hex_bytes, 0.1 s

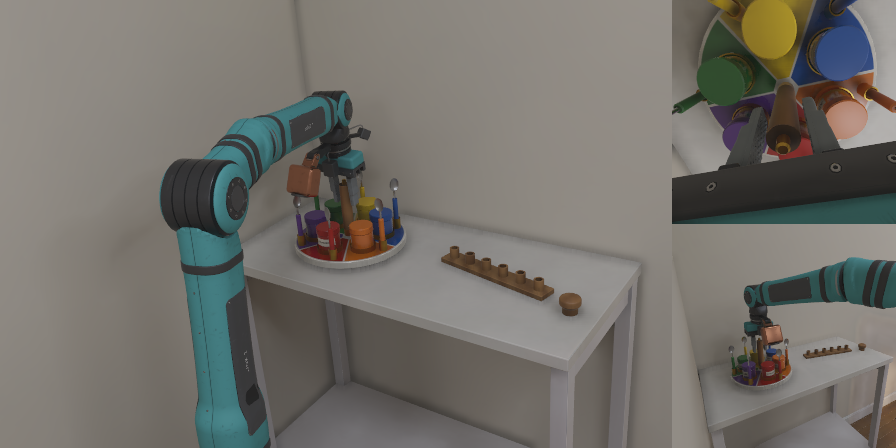R -53 710 1669, 6 99 8, 79 0 -61, 38. Base. Camera 1690, -5 42 91, 99 11 0

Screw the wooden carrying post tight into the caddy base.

8008028048167BE802A77800800800
